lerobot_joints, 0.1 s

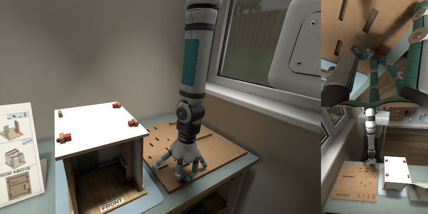R joints -12 73 108 0 -1 -151, 434 80 31, 0 0 -100, -95 30 0, 9, tips 0 -12 145, 102 -33 138, 9 13 147, -6 7 143, -102 -33 138. Torso joints 934. Base. Camera 74 374 469, 82 -43 -36, -45 -89 5
{"j1.pos": -12.0, "j2.pos": 72.7, "j3.pos": 108.1, "j4.pos": 0.4, "j5.pos": -0.8, "j6.pos": -150.9, "grip.pos": 6, "thumb_x.pos": 0.0, "thumb_y.pos": -12.4, "thumb_z.pos": 145.1, "index_x.pos": 102.2, "index_y.pos": -33.1, "index_z.pos": 138.1, "middle_x.pos": 8.6, "middle_y.pos": 13.0, "middle_z.pos": 146.5, "ring_x.pos": -6.4, "ring_y.pos": 6.9, "ring_z.pos": 143.0, "little_x.pos": -101.9, "little_y.pos": -33.2, "little_z.pos": 137.9, "t1.pos": 933.6, "forward.pos": 0.0, "left.pos": 0.0, "turn_left.pos": 0.0}

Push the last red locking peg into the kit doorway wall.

{"j1.pos": -12.0, "j2.pos": 72.0, "j3.pos": 108.8, "j4.pos": 0.8, "j5.pos": -0.7, "j6.pos": -151.2, "grip.pos": 0, "thumb_x.pos": 0.0, "thumb_y.pos": -3.0, "thumb_z.pos": 139.7, "index_x.pos": 96.2, "index_y.pos": -31.1, "index_z.pos": 142.1, "middle_x.pos": 1.8, "middle_y.pos": 0.1, "middle_z.pos": 139.1, "ring_x.pos": -2.4, "ring_y.pos": 6.9, "ring_z.pos": 142.0, "little_x.pos": -95.9, "little_y.pos": -31.2, "little_z.pos": 141.9, "t1.pos": 933.7, "forward.pos": 0.0, "left.pos": 0.0, "turn_left.pos": 0.0}
